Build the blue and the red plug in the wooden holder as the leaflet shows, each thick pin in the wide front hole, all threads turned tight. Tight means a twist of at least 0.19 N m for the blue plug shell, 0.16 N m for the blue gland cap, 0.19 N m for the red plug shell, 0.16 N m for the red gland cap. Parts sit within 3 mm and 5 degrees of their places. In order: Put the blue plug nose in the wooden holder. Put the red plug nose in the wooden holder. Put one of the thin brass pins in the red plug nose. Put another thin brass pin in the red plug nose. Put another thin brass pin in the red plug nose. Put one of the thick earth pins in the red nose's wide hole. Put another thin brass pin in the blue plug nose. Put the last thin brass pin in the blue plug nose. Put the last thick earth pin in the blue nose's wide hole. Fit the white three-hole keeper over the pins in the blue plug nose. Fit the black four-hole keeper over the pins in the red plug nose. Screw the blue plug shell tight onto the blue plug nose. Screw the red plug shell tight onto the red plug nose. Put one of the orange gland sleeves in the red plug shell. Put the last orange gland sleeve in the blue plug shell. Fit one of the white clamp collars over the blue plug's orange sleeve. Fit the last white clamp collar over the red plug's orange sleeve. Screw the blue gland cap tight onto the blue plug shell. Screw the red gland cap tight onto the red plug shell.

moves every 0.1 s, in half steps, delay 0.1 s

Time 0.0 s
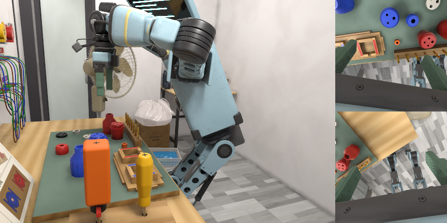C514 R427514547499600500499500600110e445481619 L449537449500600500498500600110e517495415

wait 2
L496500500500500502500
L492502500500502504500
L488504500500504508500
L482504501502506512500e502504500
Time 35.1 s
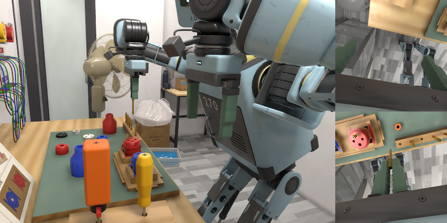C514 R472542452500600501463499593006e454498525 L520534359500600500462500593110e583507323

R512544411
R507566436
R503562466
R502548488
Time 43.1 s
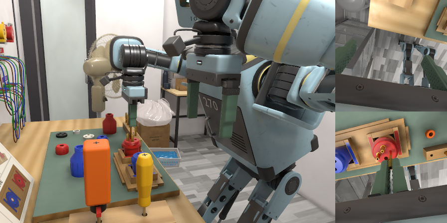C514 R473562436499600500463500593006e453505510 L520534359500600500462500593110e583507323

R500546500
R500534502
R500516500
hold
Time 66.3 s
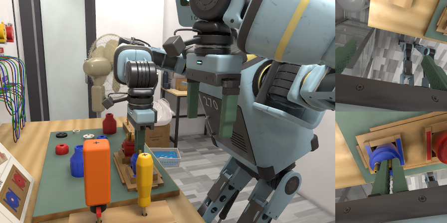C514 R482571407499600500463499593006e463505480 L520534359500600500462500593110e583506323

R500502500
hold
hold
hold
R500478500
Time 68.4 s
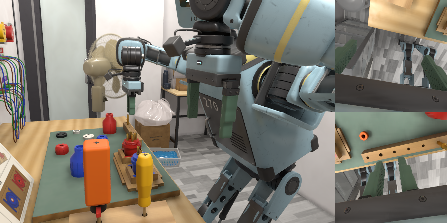C514 R464563483499600500462500593024e463505563 L520533359500600500462500593110e583507323

R474518599e558530590
R481520575e547524564
R488520545
R495512520
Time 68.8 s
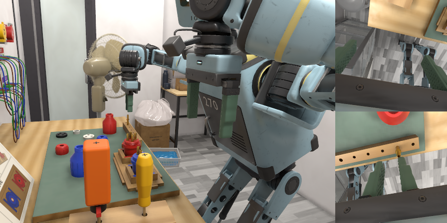C514 R459567503500600500462500593024e474510579 L520533359500600500462500593110e583506323

hold
hold
hold
hold
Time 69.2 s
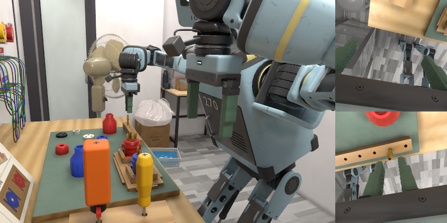C514 R459568504500600500462500593024e474510579 L520534359500600500462500593110e583506323

hold
R500500498
hold
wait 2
R500516500
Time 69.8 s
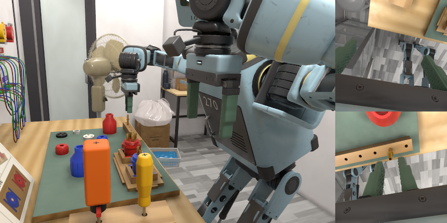C514 R459568504499600500463500593024e474510579 L520534359500600500462500593110e583506323

R500534500
R500536500
R502530500
R502518500
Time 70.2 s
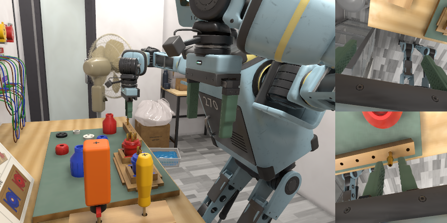C514 R459574504500600500463500593024e473512579 L520534359500600500462500593110e583506323

hold
hold
R498500500500500500476
hold
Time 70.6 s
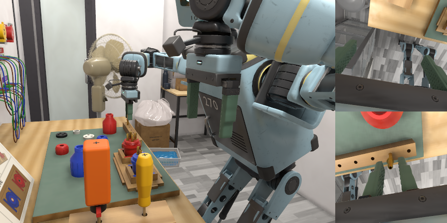C514 R459576504500600500463500593024e473513579 L520534359500600500462500593110e583506323

R500500500
hold
hold
hold
R500476500
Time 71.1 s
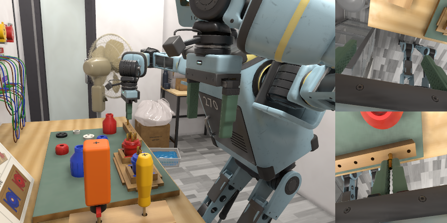C514 R459576504500600500462500593006e473513579 L520534359500600500462500593110e583506323

R500450500
R500428498
R502418490e498466490
R514426451e472452459
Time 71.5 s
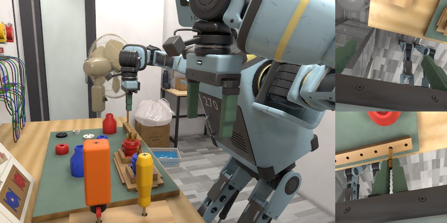C514 R459564504499600500463500593006e474510579 L520533359500600500462500593110e583506323

R526444409e447446418
R533462385e440446394
R537472376e445452380
R539480376e455460372
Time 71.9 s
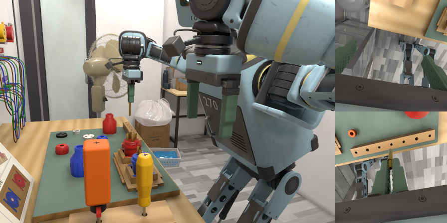C514 R466552480499600501462499593006e461496556 L520534359500600500462500593110e583506323

R539484376e467464369
R537488374e478470365
R537490374e489480366
R539494372e501482368
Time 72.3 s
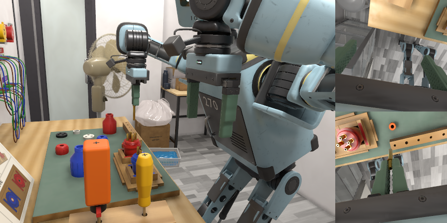C514 R473549456499600501463499593006e457491534 L520534359500600500462500593110e583506323

R539498372
R537502374
R537508376
R533516381e535510384
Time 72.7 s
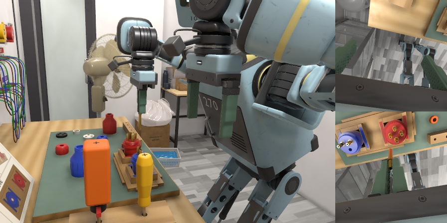C514 R483549425500600501463499593006e460489497 L520534359500600500462500593110e583506323

R532526391e540516394
R521532425e529518429
R510534458
R501520482
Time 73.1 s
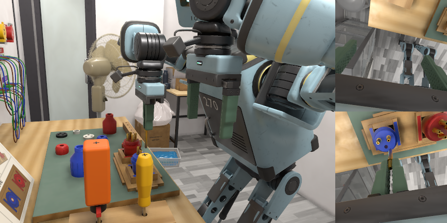C514 R488554408499600501462499593006e466492482 L520533358500600500462500593110e583506323

hold
hold
hold
R498506500
R498514500
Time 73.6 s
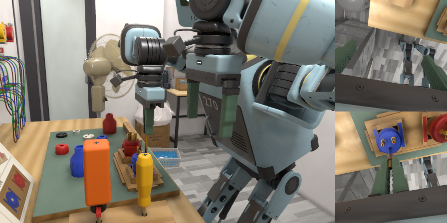C514 R488556406499600500462499593006e467493479 L520534359500600500462500593110e583506323

R498524500
R500534500
R500546500
R500552500
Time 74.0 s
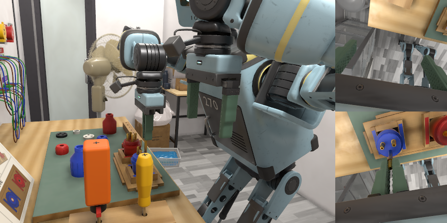C514 R488562406499600500463499593006e466498479 L520534359500600500462500593110e583506323

R500544500
R500530502
R500516500
hold
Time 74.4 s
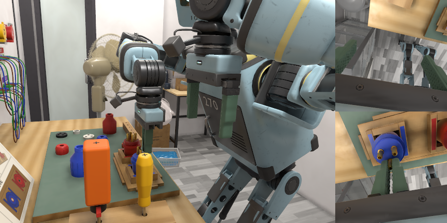C514 R488571406499600500462499593006e466501478 L520534359500600500462500593110e583506323

R500502500
hold
R500502500500500500510
R500502500500500500507
hold
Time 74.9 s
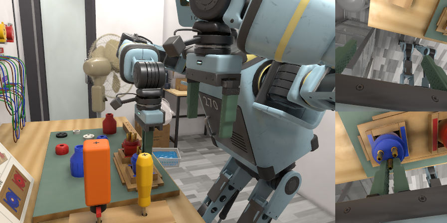C514 R488571406499600500463499593016e466501478 L520534359500600500462500593110e583506323

hold
hold
hold
R500478500500502500540
R498458502500502500540
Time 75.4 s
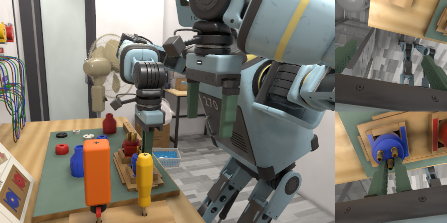C514 R488570406499600500463499593020e466501478 L520534359500600500462500593110e583506323

R490444508500502500540
R479446521500502500527
R454470550500510500500e476478557
R429504577500520500500e463488584
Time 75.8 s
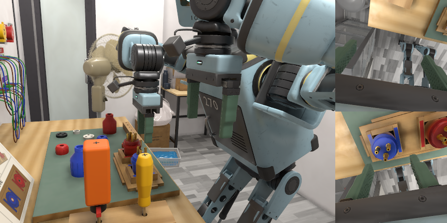C514 R484560410499600500465500594062e465496482 L520534359500600500462500593110e583506323

R418516589500524500500
R418518589500524500500
R418524591502526498500
R420522589502526500500
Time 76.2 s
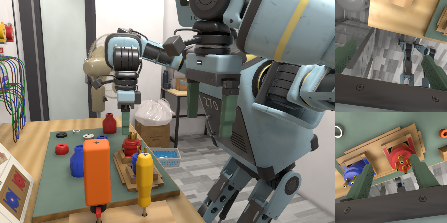C514 R467563429499600500482500598062e457496502 L520534359500600500462500593110e583506323

R420522589500526500500e488508589
R420524589500526500500
R418526587500526500500
R420528587502526500500
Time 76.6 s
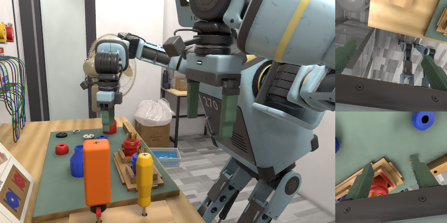C514 R449568449500600500503500600062e453499522 L520534359500600500462500593110e583506323

R420532587502526500500
R423536585500524502500e507518564
R427542579500524502500
R435544571500522500500
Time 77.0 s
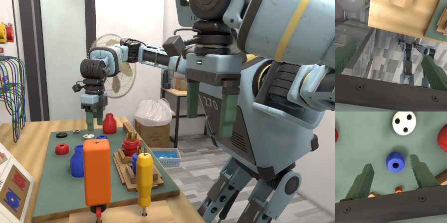C514 R431576468500600500522500598062e454504538 L520533359500600500462500593110e583506323

R456544550500514500500
R475534527500508502500
R490520510
hold
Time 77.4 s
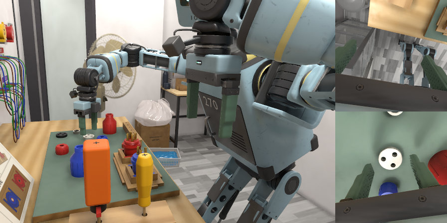C514 R423584478500600500531500595062e455509545 L520534359500600500462500593110e583506323

hold
hold
R500512496
R500522494
R502526496
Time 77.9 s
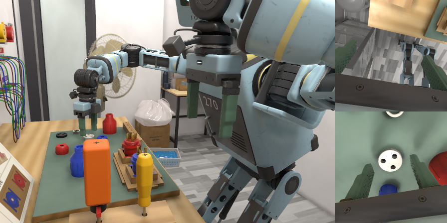C514 R423586477500600500531500595062e454511544 L520533359500600500462500593110e583506323

R500520500500500500500
R500512502
hold
hold
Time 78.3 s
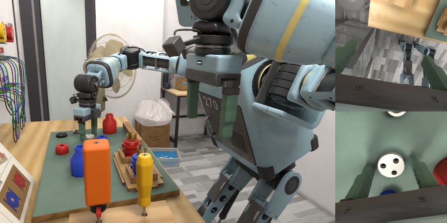C514 R423590477500600500531500595062e454512544 L520534359500600500462500593110e583506323

R500500498500500500474
hold
R500500500
hold
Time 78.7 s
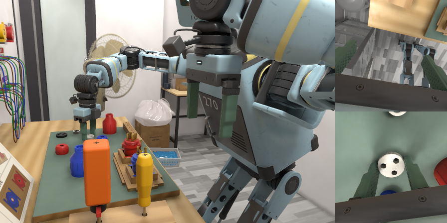C514 R423590477500600500531500595042e454512543 L520534359500600500462500593110e583506323

hold
hold
hold
R500500500500500500490
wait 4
R504478496500498500500
R509456488500496500500
R529440465500494500500e499466482
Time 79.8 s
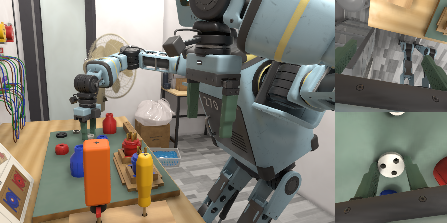C514 R423588477500600500531500595042e454511544 L520534359500600500462500593110e583506323

R550436442500490500500e497460464
R563438423500484500500e496462450
R573446415500482500500
R574456409500480500500
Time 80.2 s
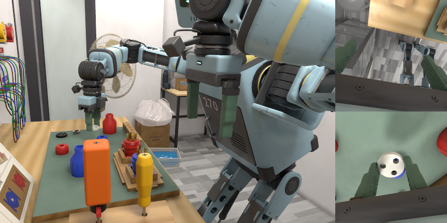C514 R435573463499600500521500598042e454502534 L520533359500600500462500593110e583506323

R578466409500480498500
R578468409500480498500e503480418
R580472407500478500500e508478412
R578476405500478500500e514482403
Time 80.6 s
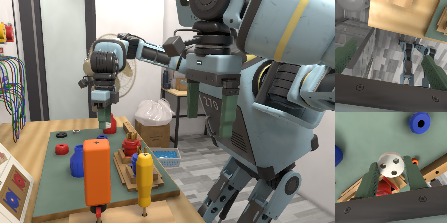C514 R450566445500600500508500600042e453498520 L520533359500600500462500593110e583506323

R580482407500478498500e518490405
R580484405498480500500e524494405
R580490407498482500500e532494403
R578496409500484500500
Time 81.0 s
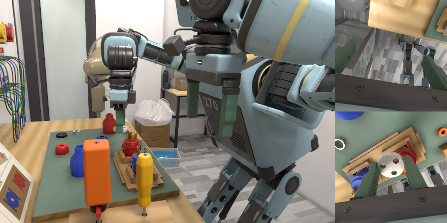C514 R468562424499600501491499600042e458495499 L520534359500600500462500593110e583506323

R571502417500488500500
R552516440498492500500
R531520465498494500500
R511514486
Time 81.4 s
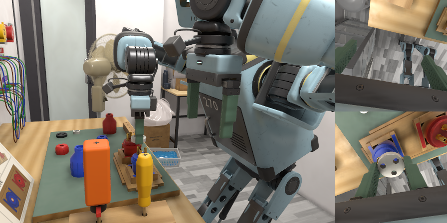C514 R483563406499600501481499598042e466498479 L520534358500600500462500593110e583507323

hold
hold
hold
hold
R500506500500498500500
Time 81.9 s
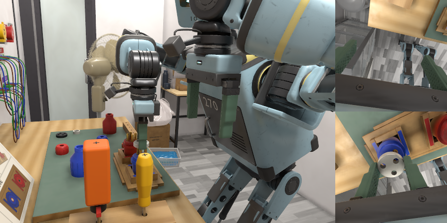C514 R484564405499600500481500598042e466498478 L520534359500600500462500593110e583507323

R500512500
R500518502
R500520502
R500522500
